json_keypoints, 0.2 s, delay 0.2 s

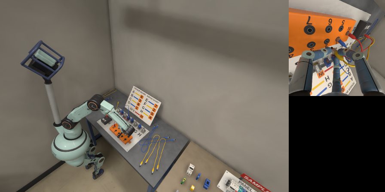R 303 -299 92, 24 66 -71, 24 67 70, 19, tips 0 -25 146, 12 4 146, -14 7 147. Base. Camera -207 -948 1191, 60 48 -64, 67 -74 7
{"arm": {"points": [273.9, -378.8, 177.1, 298.0, -312.2, 78.3, 307.2, -286.3, 105.6], "thumb": [0.0, -24.7, 146.5], "index": [11.5, 4.2, 145.6], "middle": [-13.6, 6.7, 146.9]}, "base": [0.0, 0.0, 0.000]}

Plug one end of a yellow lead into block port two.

{"arm": {"points": [273.1, -378.3, 166.6, 299.2, -307.2, 72.8, 304.7, -291.4, 89.3], "thumb": [0.0, -24.8, 146.5], "index": [2.3, 3.8, 142.1], "middle": [-5.2, 6.2, 142.8]}}
